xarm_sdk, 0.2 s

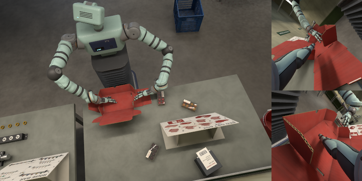R 442 -95 806, 1 -16 -99, 0 99 -16, 25, tips 46 87 63, 23 120 81, 4 129 85. L 465 225 832, 6 -27 -96, -19 94 -27, 25, tips 47 -87 62, 23 -121 81, 5 -128 85. Base. Camera 1012 178 2096, -44 -1 -90, 17 98 -9
right.set_servo_cartesian([442.4, -95.2, 805.8, -170.5, 0.6, 180.0])
right.set_gripper_position(263)
right.move_thumb(46.5, 87.4, 62.5)
right.move_index(22.7, 120.5, 81.4)
right.move_middle(4.3, 129.4, 85.0)
left.set_servo_cartesian([464.6, 225.0, 832.2, -164.2, 0.2, -168.5])
left.set_gripper_position(259)
left.move_thumb(47.0, -87.3, 62.3)
left.move_index(22.7, -120.5, 81.4)
left.move_middle(4.5, -128.5, 85.4)
base.move(0.0, 0.0, 0.0)

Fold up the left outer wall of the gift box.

right.set_servo_cartesian([440.2, -98.4, 799.2, -167.8, 0.0, 179.5])
right.set_gripper_position(100)
right.move_thumb(46.6, 87.8, 62.8)
right.move_index(22.8, 120.6, 81.2)
right.move_middle(1.8, 104.3, 104.1)
left.set_servo_cartesian([406.0, 256.8, 823.7, -162.3, 0.0, -164.5])
left.set_gripper_position(263)
left.move_thumb(48.0, -87.2, 62.7)
left.move_index(23.3, -120.2, 81.7)
left.move_middle(3.5, -128.7, 85.3)
base.move(-0.1, -0.1, 0.0)
